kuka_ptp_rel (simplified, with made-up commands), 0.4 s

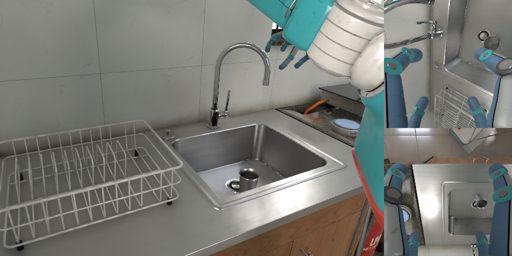R joints 103 19 -67 78 101 -98 -9, 417 41 537, 0 0 -100, 0 100 0, 126, tips 0 -73 123, 72 0 123, 0 72 123, -72 0 123. L joints 103 71 -94 111 -101 93 -23, 486 362 519, 30 46 -84, 20 -89 -41, 91, tips 0 53 124, 51 0 123, 0 -51 123, -51 0 123. Torso joints 544. Camera -468 367 686, 87 25 -42, 30 -95 4

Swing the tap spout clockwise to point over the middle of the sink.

R: PTP_REL {A1 0.01, A2 0.01, A3 0.01, A4 0.07, A5 0.01, A6 0.00, A7 0.06}
L: PTP_REL {A1 -5.52, A2 -19.64, A3 -6.78, A4 -21.99, A5 -18.63, A6 -0.61, A7 5.14}
L: GRIP(68.8)
L: SET_thumb({thumb_x 0.0, thumb_y -12.1, thumb_z -0.9})
L: SET_index({index_x -16.6, index_y 0.0, index_z -2.1})
L: SET_middle({middle_x 0.0, middle_y 16.6, middle_z -2.2})
L: SET_ring({ring_x 16.6, ring_y 0.0, ring_z -2.1})
